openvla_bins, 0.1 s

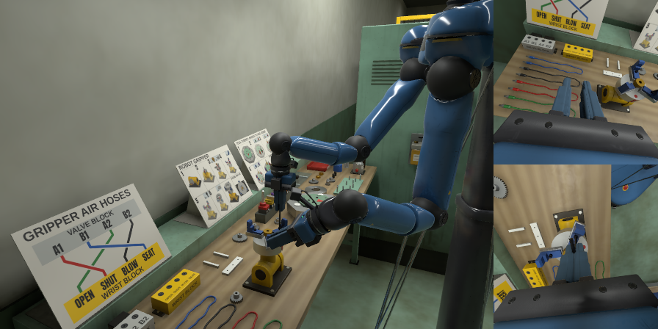R 115 146 1147, 2 96 29, 89 11 -44, 4. L 74 198 868, -72 46 51, 43 -27 86, 20. Base. Camera 1542, -3 -96 -29

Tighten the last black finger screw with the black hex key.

128 128 128 129 172 142 0 128 128 128 128 128 128 53 128 128 128
